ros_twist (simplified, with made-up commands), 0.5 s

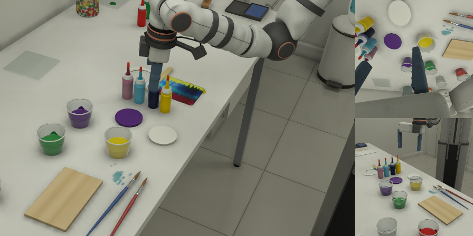R 451 -233 188, 6 -3 -100, 27 96 -2, 96. Camera 786 664 839, -32 -72 -61, -93 34 9

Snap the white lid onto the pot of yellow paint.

twist: {linear: {x: -0.024, y: 0.005, z: -0.008}, angular: {x: -0.06, y: -0.16, z: -0.63}}
gripper: {position: 0.096}
